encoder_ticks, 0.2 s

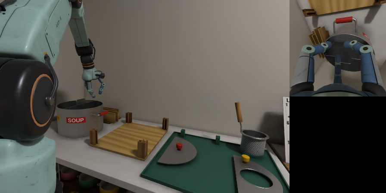R joints -34 34 79 -15 48 -100, 553 324 1057, 30 3 -95, -76 61 -22, 38, tips 0 -27 147, 24 13 146, -24 14 146. Torso joints 305. Base. Camera -135 -281 1200, 90 39 -17, 40 -92 3
1665,2430,2950,1872,2591,907,38,0,-27,147,24,13,146,-24,14,146,305,0,0,2048

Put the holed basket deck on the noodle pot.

1730,2384,3028,1898,2565,856,39,0,-27,146,24,13,146,-24,14,146,305,0,0,2048
